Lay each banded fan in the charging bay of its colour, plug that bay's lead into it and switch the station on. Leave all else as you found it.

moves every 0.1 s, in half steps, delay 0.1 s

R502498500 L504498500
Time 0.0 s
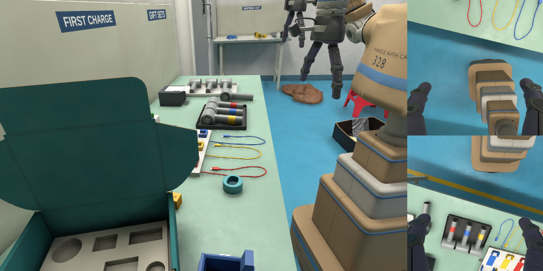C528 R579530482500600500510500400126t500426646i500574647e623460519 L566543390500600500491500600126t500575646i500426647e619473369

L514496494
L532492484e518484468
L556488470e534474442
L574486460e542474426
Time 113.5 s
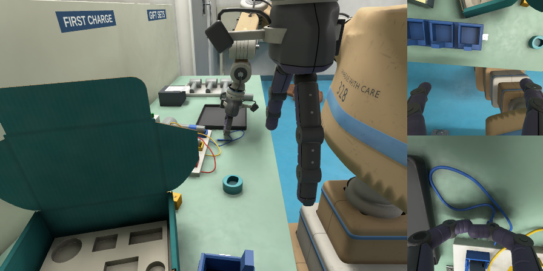C528 R513601441479598505490503401001t500487632i500505626e543505479 L520537309500600500505500600126t500575646i500426647e557465267

R499478490500498512500
R496486486498498516500
R496496484499498518500
R496502484499498518500
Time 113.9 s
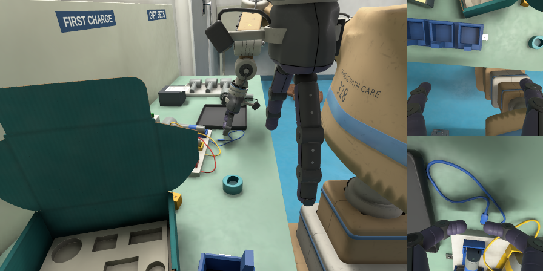C528 R512598438468595505491502400022t500481630i500519630e543503479 L520537309500600500505500600126t500575646i500426647e557465267

R496502486498498516500
R499498490498498512500
R501498494499498508500
hold
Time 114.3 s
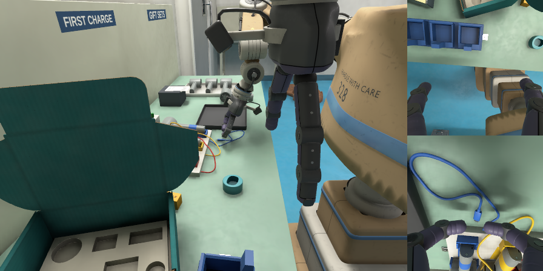C528 R511598436460592503492500400022t500480630i500519630e542505478 L520537309500600500505500600126t500575646i500426647e557465267

hold
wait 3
R498498502
hold
hold
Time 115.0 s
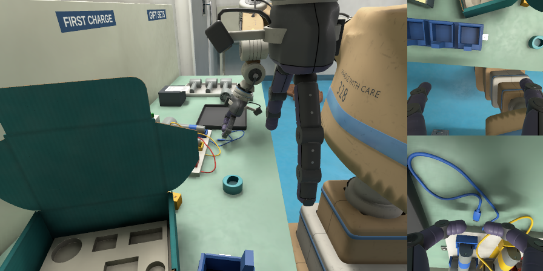C528 R510598436459591503492500400022t500480630i500519630e542505478 L520537309500600500505500600126t500575646i500426647e557465267

hold
R501510496500510500500
R503522494500520500500
R503526495500516500500
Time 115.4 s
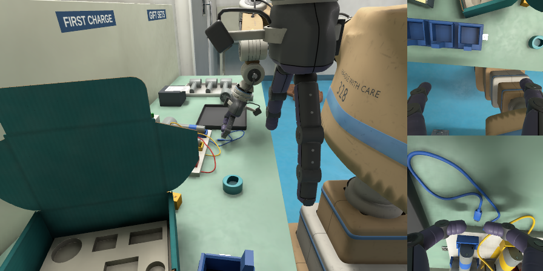C528 R510600436460591505488500401022t500480630i500519630e539506475 L520537309500600500505500600126t500575646i500426647e557465267

R502520500
R503510508500504502500
R506502513500506502500
R506500517500508500500
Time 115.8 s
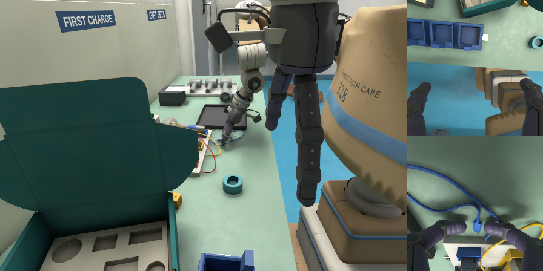C528 R510604436460591507482500402022t500480630i500519630e538509474 L520537309500600500505500600126t500575646i500426647e557465267

R504498518500508500500
R504498518500508500500e507494509
R504498516500506500500
hold
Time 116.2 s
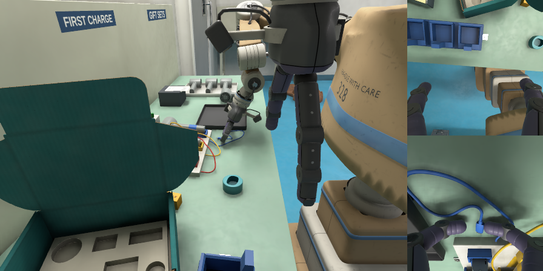C528 R511604440460591510476500403022t500480630i500519630e539508476 L520537309500600500505500600126t500575646i500426647e557465267

R502500500
R501502496
R501504494500498500500
Ri500500501
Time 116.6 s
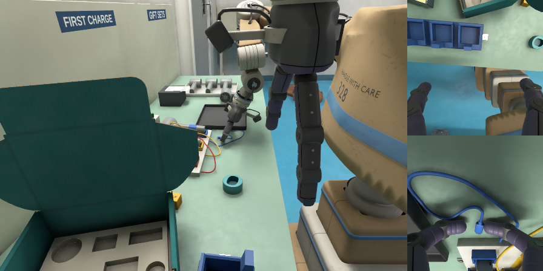C528 R511605441461591510475500403022t500480630i500519630e539508476 L520537309500600500505500600126t500575646i500426647e557465267

hold
hold
R502500500t500505500i500495500
R502502500
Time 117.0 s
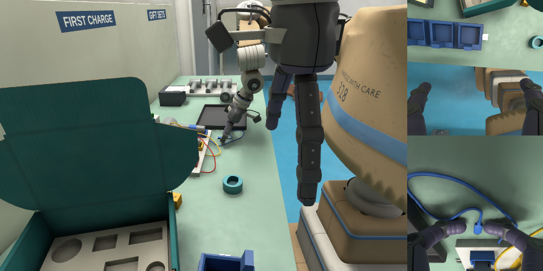C528 R511605440461591510476500403020t500482630i500518630e539509476 L520537309500600500505500600126t500575646i500426647e557465267

R504502499i500495500
R504502499t500503501i500496501
R504504499i500496501
Rt500502501i500496501
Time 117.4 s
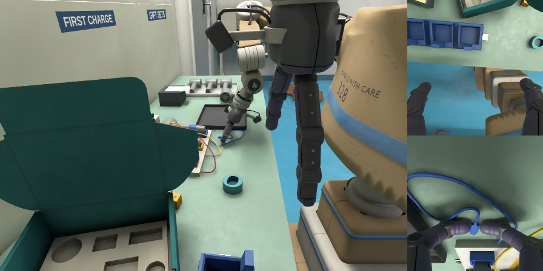C528 R511605440460591510476500403010t500486629i500513630e539509476 L520537309500600500505500600126t500575646i500426647e557465267

Rt500498500i500500501
Rt500506497i500489494
Rt500514492i500479486
Rt500519488i500472479
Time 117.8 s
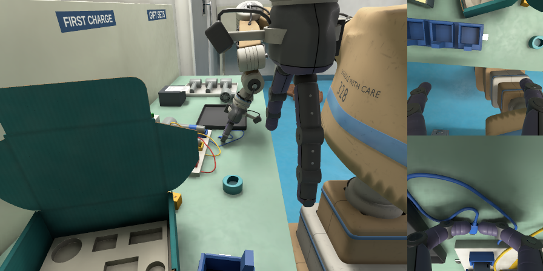C528 R511606440460591510476500403007t500487628i500511629e539509476 L520537309500600500505500600126t500575646i500426647e557465267

hold
Ri500472479
R502504500t500519487i500472478
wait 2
R502492500495504497500
R500482500489510493500
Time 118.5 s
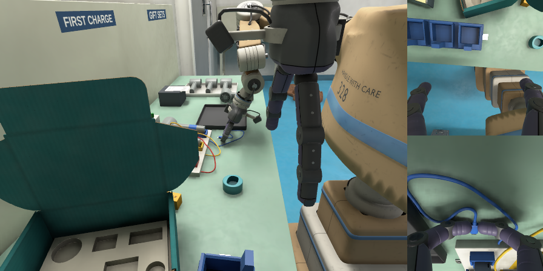C528 R511605440461592509476500403007t500488629i500511630e539509477 L520537309500600500505500600126t500575646i500426647e557465267

R496466503482516490500t500518487i500472479
R494454503476520485500t500514490i500477484
R484444502469524480500t500511493i500481488
R474440504462528477500t500509495i500485491
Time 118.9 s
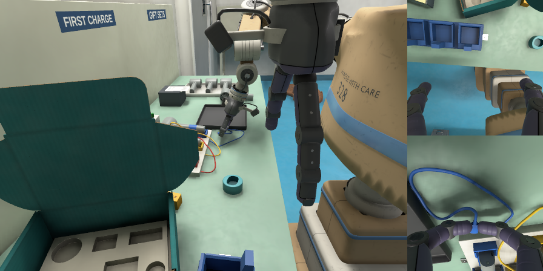C528 R511600440468595502466491407006t500488629i500511630e545506483 L520537309500600500505500600126t500575646i500426647e557465267

R464440505460532473500
R458444506458532474500
R454452506460532475500
R450458507460532475500t500510494i500484490
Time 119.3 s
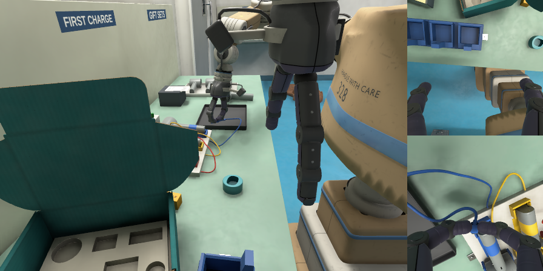C528 R503587441485596477441473424006t500488630i500511631e554505490 L520537309500600500505500600126t500575646i500426647e557465267

R449466507460532475500
R445470508458532476500t500512492i500481487
R443478508460532475500t500515490i500477484
R445484508460532475500t500516489i500475482
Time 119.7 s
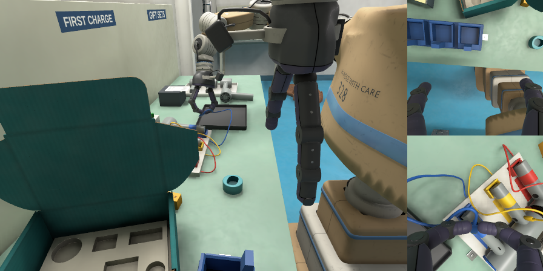C528 R491580442494588452420467450006t500488630i500511631e549508487 L520537309500600500505500600126t500575646i500426647e557465267

R447488508460532475500t500518487i500473479
R449494507460532475500t500520485i500470475
R452500507460534475500e457544456
R458504506460534477500e464556461
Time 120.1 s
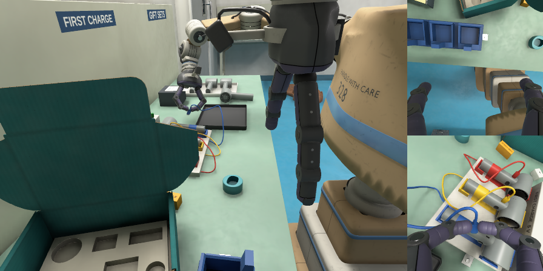C528 R481578443496574433407472475006t500488630i500511631e541513480 L520537309500600500505500600126t500575646i500426647e557465267

R466508505462532477500e475566463
R474512504465530479500e479570469
R486514502467526480500
R494514501472522486500
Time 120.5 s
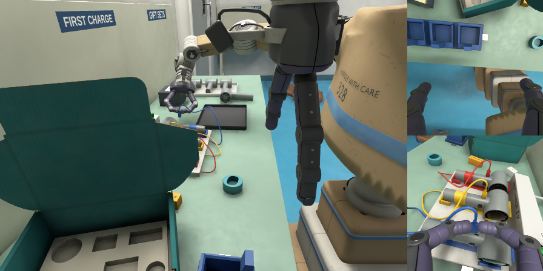C528 R473580444490554417401486502006t500488630i500511631e535525473 L520537309500600500505500600126t500575646i500426647e557465267

R498510500481516491500t500519486i500471477
R502506500487512492500t500516489i500476482
R504502497t500513492i500480487
Rt500510494i500483490
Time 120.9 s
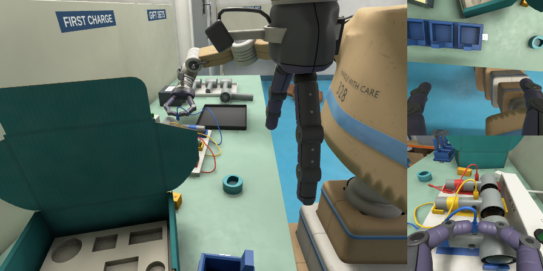C528 R471583445484541410401498517006t500488630i500511631e535534472 L520537309500600500505500600126t500575646i500426647e557465267

hold
hold
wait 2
R507494495
R507494493
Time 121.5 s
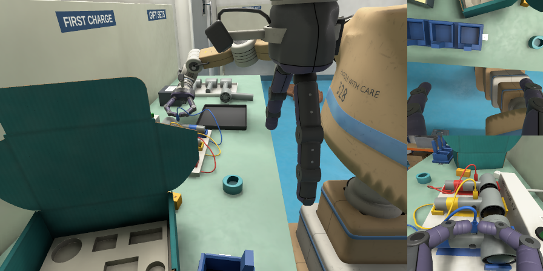C528 R471583445484541410401498517006t500488630i500510631e535533472 L520537309500600500505500600126t500575646i500426647e557465267

hold
hold
hold
R504500497
R501504496502500500500
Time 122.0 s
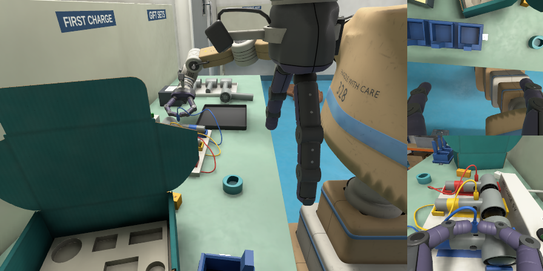C528 R472583444484541410401498517006t500488630i500510631e535533472 L520537309500600500505500600126t500575646i500426647e557465267

R501506496
R502506498
R504504497
R504502497
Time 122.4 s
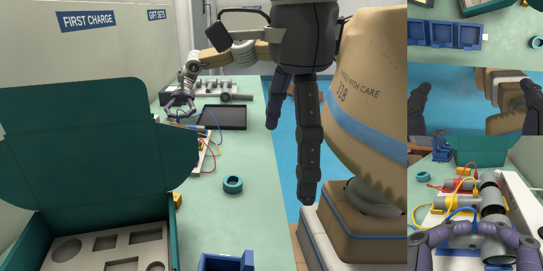C528 R471585444484542411401498517006t500488631i500510631e535535471 L520537309500600500505500600126t500575646i500426647e557465267

R504502497t500513492i500481487
Rt500515490i500478484
R502500500t500516489i500475482
R500500500t500518487i500473479
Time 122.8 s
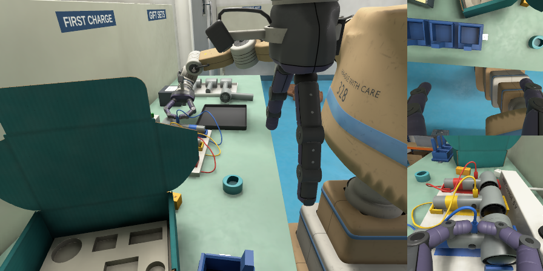C528 R471585444484542411401498517006t500488630i500511631e535535471 L520537309500600500505500600126t500575646i500426647e557465267

Rt500520485i500471476
R500500498t500521484i500470474
hold
hold
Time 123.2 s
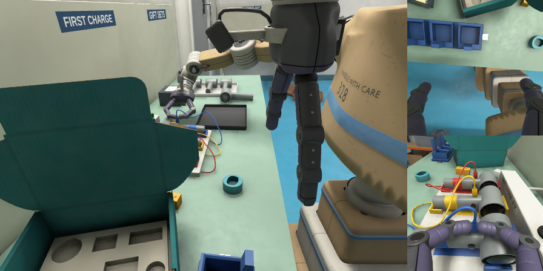C528 R470585444484542411401498517006t500488630i500510631e535536470 L520537309500600500505500600126t500575646i500426647e557465267

R502498498501500504500
R504498499501500508500
R506498499501500510500
R506500499501500510500
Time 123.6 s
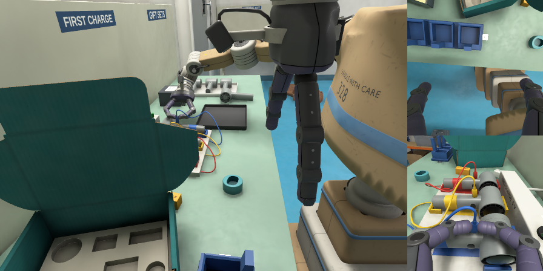C528 R471585444483542411402495517006t500488631i500510631e535535471 L520537309500600500505500600126t500575646i500426647e557465267

hold
hold
hold
R504502497
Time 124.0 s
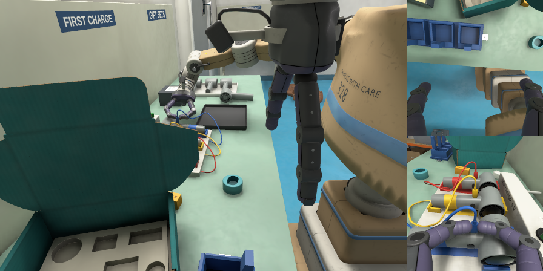C528 R471585444482541411402492516006t500488630i500510631e536535472 L520537309500600500505500600126t500575646i500426647e557465267

R504504497502502502500
R504506497
R504508499
R502510500
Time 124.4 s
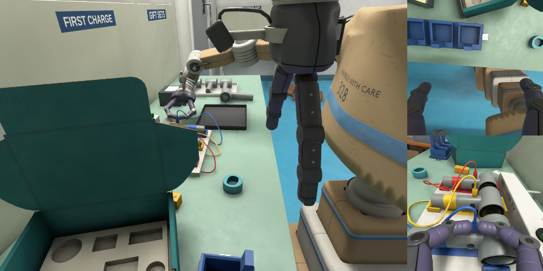C528 R471585444481541411402491517006t500488630i500511631e536534473 L520537309500600500505500600126t500575646i500426647e557465267

R502512500
hold
hold
R504512499
R504516499
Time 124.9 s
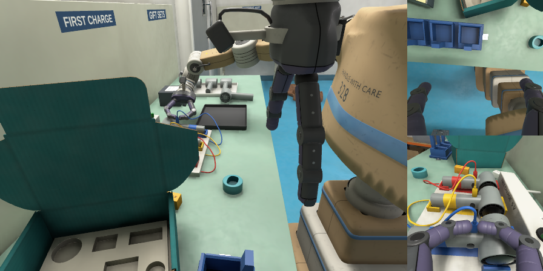C528 R471585444481541411402491517006t500488630i500511631e536535472 L520537309500600500505500600126t500575646i500426647e557465267

R504518499
R504514497
hold
hold
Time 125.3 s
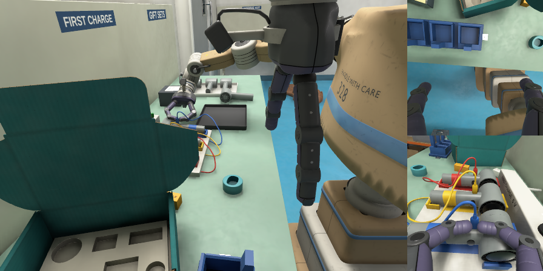C528 R471587444480542411402491517006t500488631i500510631e536536472 L520537309500600500505500600126t500575646i500426647e557465267

hold
hold
hold
hold
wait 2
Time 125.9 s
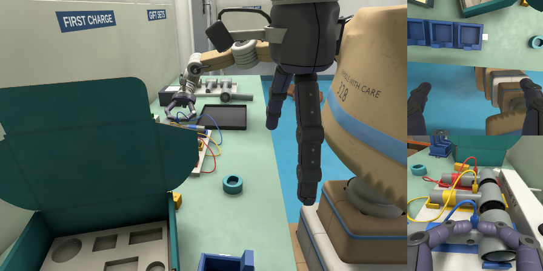C528 R471587444480542411402490517006t500488631i500510631e536536472 L520537309500600500505500600126t500575646i500426647e557465267

hold
hold
hold
hold
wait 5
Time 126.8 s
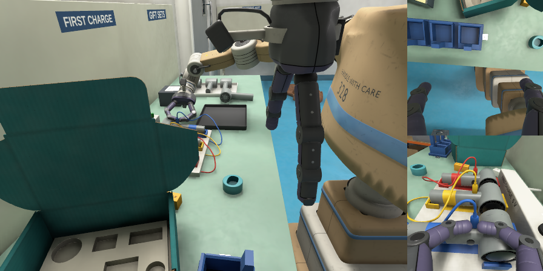C528 R471587444480542411402490517006t500488631i500510631e536536472 L520537309500600500505500600126t500575646i500426647e557465267

hold
hold
hold
hold
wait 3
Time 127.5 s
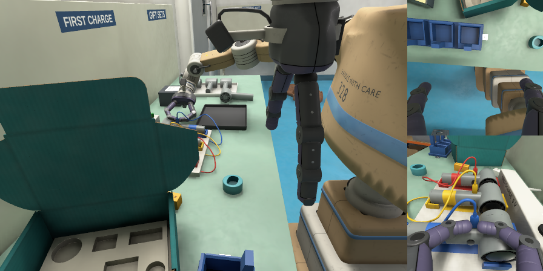C528 R471587444480542411402490517006t500488631i500510631e536536472 L520537309500600500505500600126t500575646i500426647e557465267

hold
hold
hold
hold
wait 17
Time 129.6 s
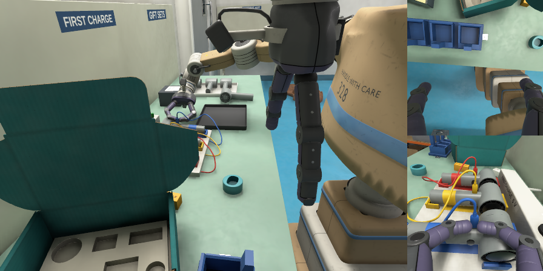C528 R471587444480542411402490517006t500488631i500510631e536536472 L520537309500600500505500600126t500575646i500426647e557465267

hold
hold
hold
hold
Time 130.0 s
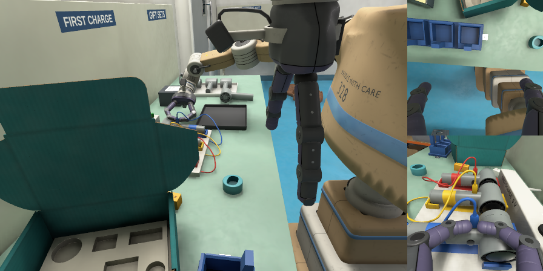C528 R471587444480542411402490517006t500488631i500510631e536536472 L520537309500600500505500600126t500575646i500426647e557465267

hold
hold
hold
hold
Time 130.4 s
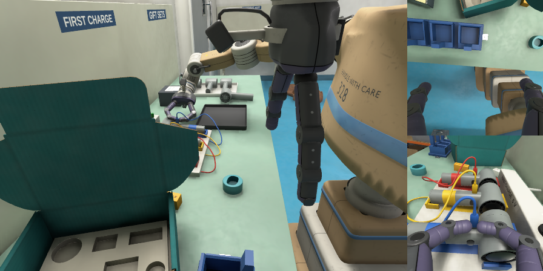C528 R471587444480542411402490517006t500488631i500510631e536536472 L520537309500600500505500600126t500575646i500426647e557465267

Rt500522483i500470475
R506500497t500519485i500473478
R506498497t500509493i500486490
R503496495t500498499i500502498
R505494495t500495500i500507500
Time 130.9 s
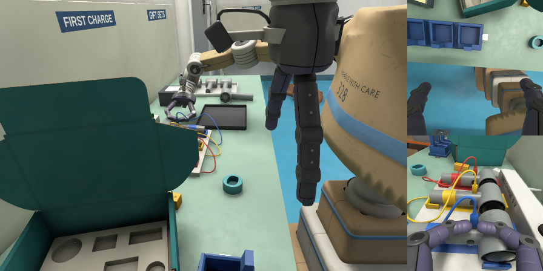C528 R471587444480542411402491517006t500487631i500510630e536536472 L520537309500600500505500600126t500575646i500426647e557465267

R505488495498500500500t500494499i500509500
R505484495i500509501
R505482493498500500500t500499499i500503500
R505484493498498498500
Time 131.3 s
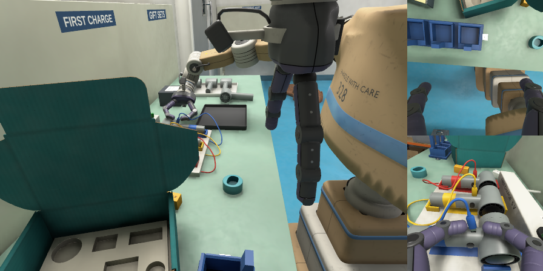C528 R471585444480541411402491517020t500482630i500518630e536534473 L520537309500600500505500600126t500575646i500426647e557465267

R505488493t500501500i500499500
Ri500499500
hold
hold
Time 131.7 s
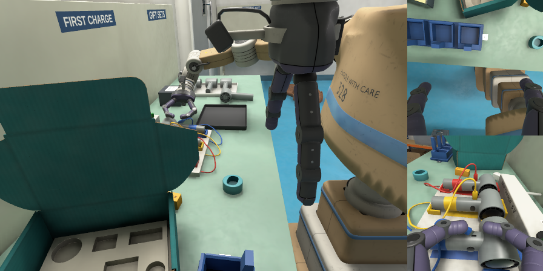C528 R471584443482540410402492516018t500482630i500518630e536534473 L520537309500600500505500600126t500575646i500426647e557465267

hold
hold
hold
hold
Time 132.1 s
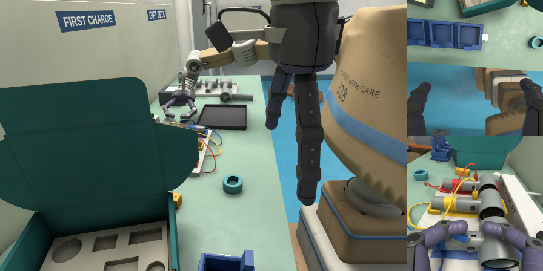C528 R471584443482540410402492517018t500483630i500517630e536534473 L520537309500600500505500600126t500575646i500426647e557465267

hold
hold
hold
hold
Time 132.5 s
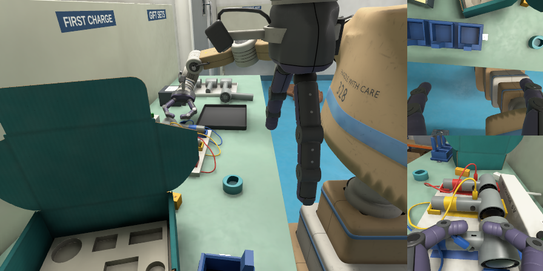C528 R471584443482540410402492517018t500483630i500517630e536534473 L520537309500600500505500600126t500575646i500426647e557465267

hold
hold
hold
R506494501503500504500
R507490505505498507500
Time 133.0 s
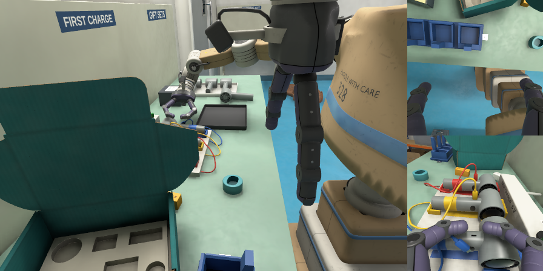C528 R471584443482540410402492517018t500483630i500517630e536534473 L520537309500600500505500600126t500575646i500426647e557465267

R509486509510496513500
R512486512512494516500
R514486516517492522500
R516488516519490524500
